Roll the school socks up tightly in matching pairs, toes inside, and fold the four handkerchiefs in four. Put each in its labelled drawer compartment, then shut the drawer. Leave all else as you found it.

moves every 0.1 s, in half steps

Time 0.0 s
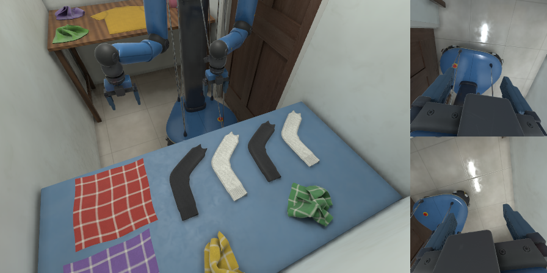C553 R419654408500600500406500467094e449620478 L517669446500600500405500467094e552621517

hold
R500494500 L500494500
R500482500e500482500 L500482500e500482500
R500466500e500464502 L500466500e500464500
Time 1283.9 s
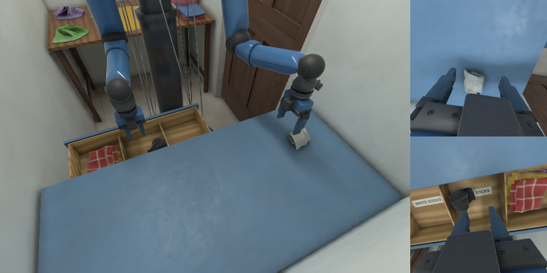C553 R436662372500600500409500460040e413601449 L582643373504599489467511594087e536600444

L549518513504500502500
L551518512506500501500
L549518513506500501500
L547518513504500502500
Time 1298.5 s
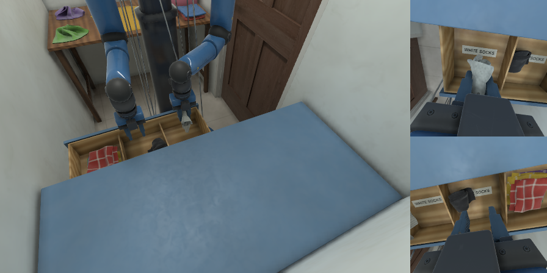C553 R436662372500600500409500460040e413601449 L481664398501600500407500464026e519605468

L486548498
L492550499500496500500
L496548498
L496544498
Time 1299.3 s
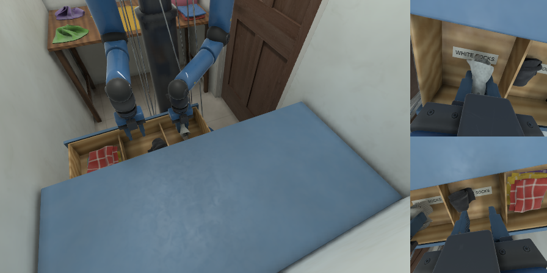C553 R436662372500600500409500460040e413601449 L478682397500600500409500459026e517605465

hold
hold
hold
hold
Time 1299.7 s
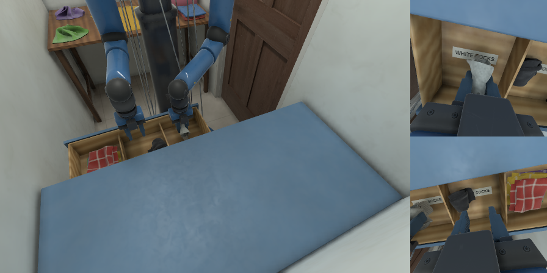C553 R436662372500600500409500460040e413601449 L478681397500600500409500459026e517605465

hold
hold
hold
hold
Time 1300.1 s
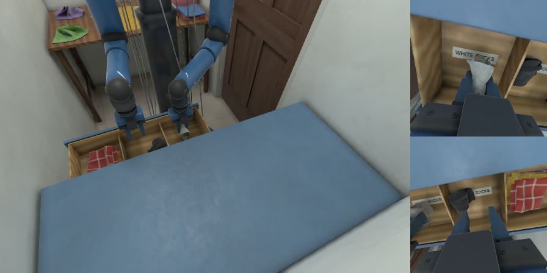C553 R436662372500600500409500460040e413601449 L478681397500600500409500459026e517605465

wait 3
L502502501
L505504502
L509508504502500501500
L509510504
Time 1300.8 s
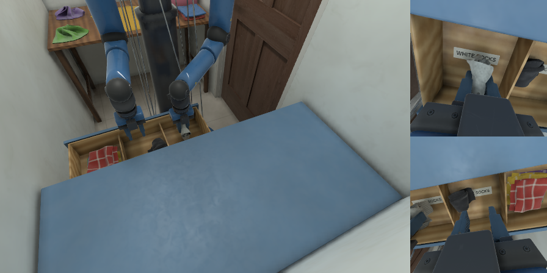C553 R436662372500600500409500460040e413601449 L479682398500600500409500459026e518605465

L511510505
L513510506499502502500
L515512507
L515512507500500500500
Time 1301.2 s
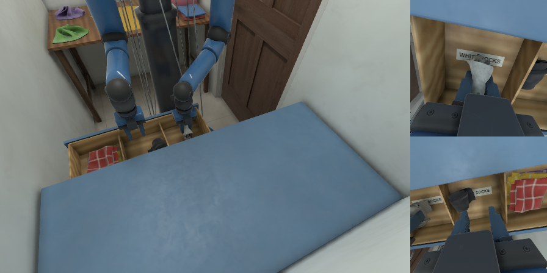C553 R436662372500600500409500460040e413601449 L482685399499600500408499460026e519605467

L515510507
L516510507
L516510507
L515510507
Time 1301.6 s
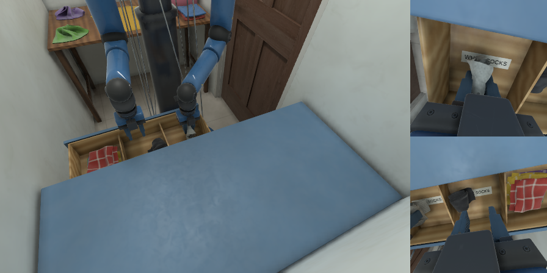C553 R436662372500600500409500460040e413601449 L485687400499600500408500460026e519605469

L515510507
L516512507
L516512507
L516510507
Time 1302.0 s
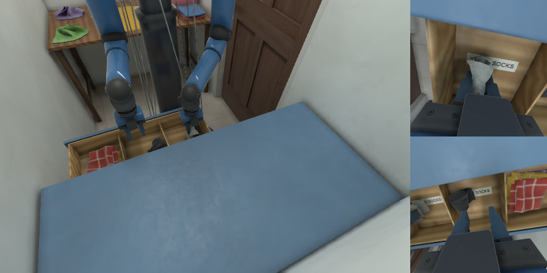C553 R436662372500600500409500460040e413601449 L489690402499600501408500460026e520605471

L518510508
L518512508
L514512508
L512512508
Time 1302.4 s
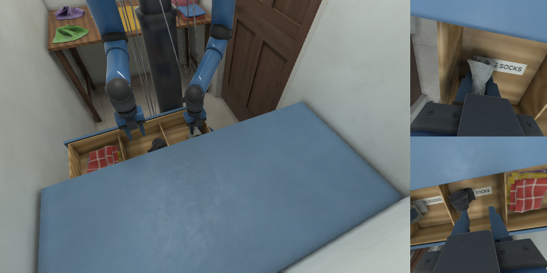C553 R436662372500600500409500460040e413601449 L493693404499600500408499460026e521605473

L509514504
L505516502
L503516499
L500518500
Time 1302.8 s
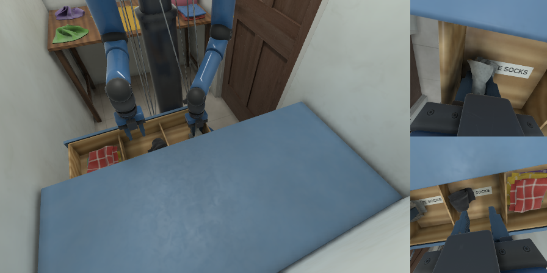C553 R436662372500600500409500460040e413601449 L494696404499600500408500460026e521605472

L496516498
L495514498
L493510497
L495506498
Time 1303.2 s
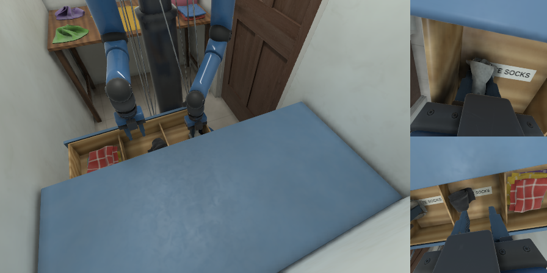C553 R436662372500600500409500460040e413601449 L493700404500600500408500460026e520605470

hold
hold
hold
L500502500500500500506
hold
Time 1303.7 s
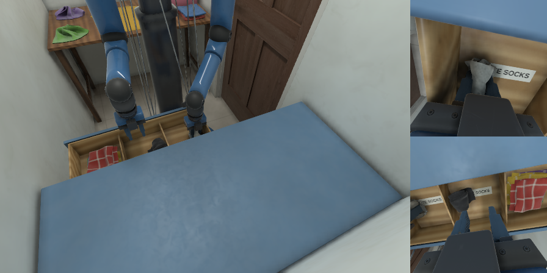C553 R436662372500600500409500460040e413601449 L493700404500600500408500460027e520605470

L498500499
hold
L498500499500500500506
L496500498
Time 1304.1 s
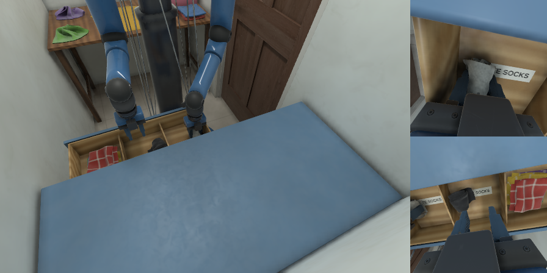C553 R436662372500600500409500460040e413601449 L493700404500600500408500460038e520605469

L495500498500500500507
L493500497
L493498497500500500507
L493498497
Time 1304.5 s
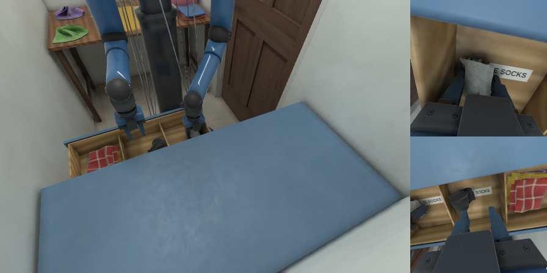C553 R436662372500600500409500460040e413601449 L491700403500600500408500460052e519605468

L491500496500500500508
L491500496
L493500497500500500508
L493500497
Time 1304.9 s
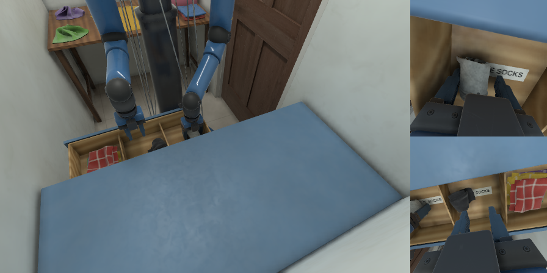C553 R436662372500600500409500460040e413601449 L489700402500600500408500460068e519605467

L491500496500500500508
L491500496
L491498496
L491498496
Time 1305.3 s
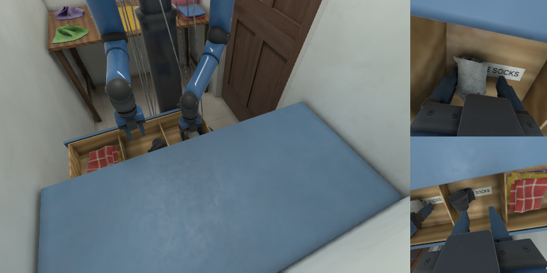C553 R436662372500600500409500460040e413601449 L487700401500600500408500460076e518605465

L493500497
hold
hold
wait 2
L505496504
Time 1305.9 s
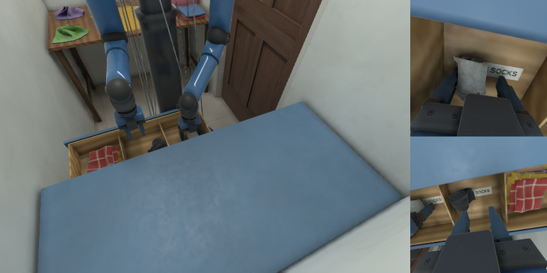C553 R436662372500600500409500460040e413601449 L487700401500600500408500460076e517605465

L506490505
L507486503
L508482501
L505478502500498500500
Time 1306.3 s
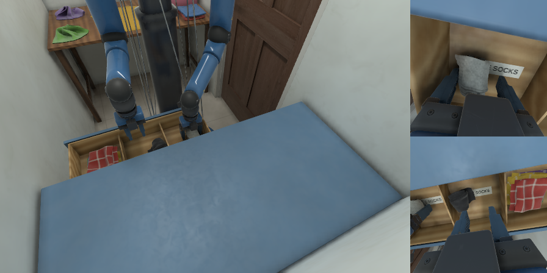C553 R436662372500600500409500460040e413601449 L488697402500600500408500460076e519605467

L502472501
L500470500
L500470500
L499470502
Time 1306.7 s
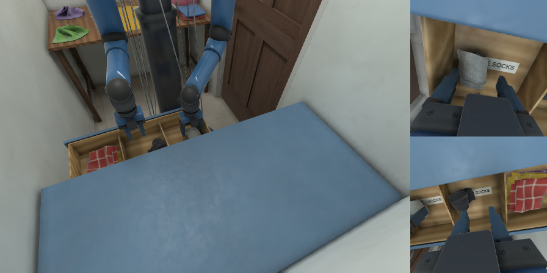C553 R436662372500600500409500460040e413601449 L488692402500600500409500459076e520605470

L500470500
L500470500
L500470500
L500472500
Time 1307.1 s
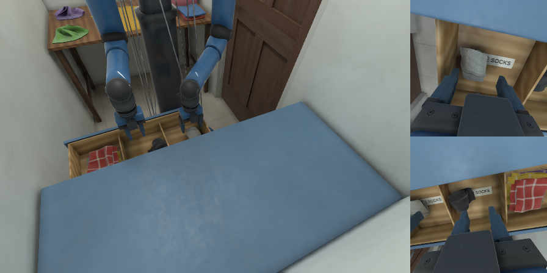C553 R436662372500600500409500460040e413601449 L488685402500600500409500459076e521605472

L501472498
L499470497
L500470496
L500472496
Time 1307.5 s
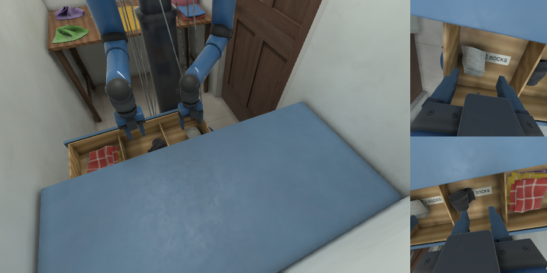C553 R436662372500600500409500460040e413601449 L488678401500600500409500459076e521605473

L498472495
L498470495
L499470493
L499474493
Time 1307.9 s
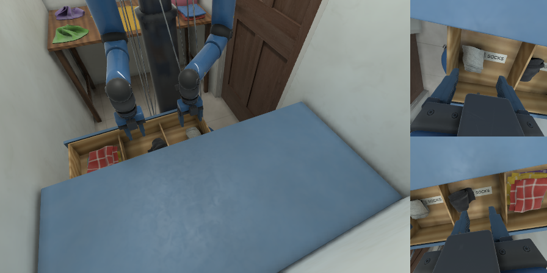C553 R436662372500600500409500460040e413601449 L488671400500600500409500459076e521605472

L498478495
L500482496
L499486497
hold
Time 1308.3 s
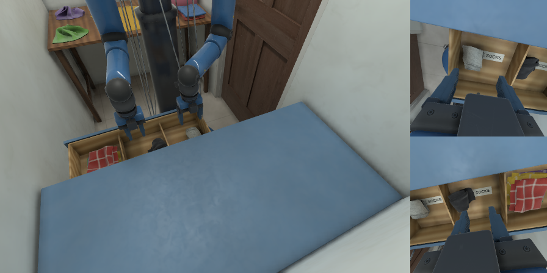C553 R436662372500600500409500460040e413601449 L488667399500600500409500459076e521605472

L500498500
hold
hold
R504504502500500500497 L511496500
R506510505 L522492501498500499500
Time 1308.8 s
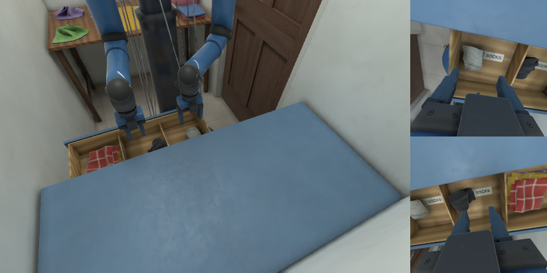C553 R436662372500600500409500460040e413601449 L489666399500600500409500459076e521605472

R509514509 L532486501
R512518512 L540482503496500498500
R515524511 L549480503
R515526511500500500488 L556480503496500498500
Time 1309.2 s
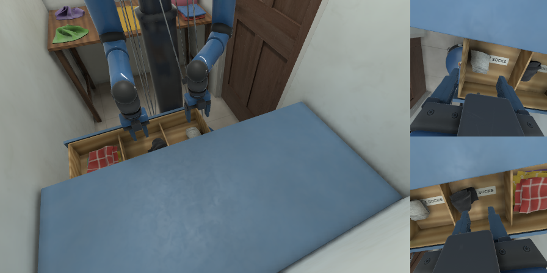C553 R439667375499600500409500460037e411601449 L498663399500600498409500459076e522604477

R517526512 L556478501496500498500
R516526514500500500495 L556478503497500497500
R516526514 L556478503497500497500
R516526514499500497496 L556478503496500498500
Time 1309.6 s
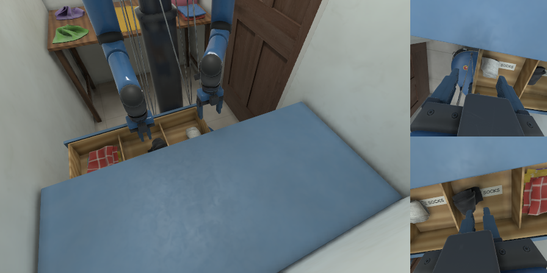C553 R442673377499600500409499460020e409601448 L510658400501600495409499460076e521604481

R516526514 L556478503496500498500
R516526514500500500495 L556476503497500497500
R517524512 L556476503497500497500
R517524512 L556478503497500497500
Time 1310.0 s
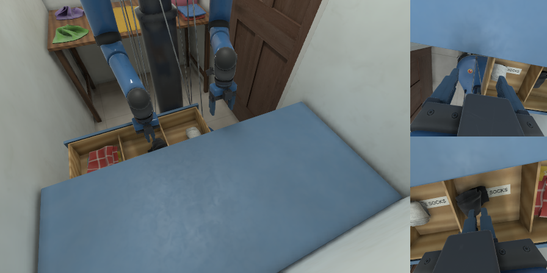C553 R446679380499600500409499459011e407601447 L523652400502600493409499460076e518603484

R515524511 L551480503497500497500
R513522510501500498497 L545482503497500497500
R510516507 L534486502
R506510505 L524490500498500499500
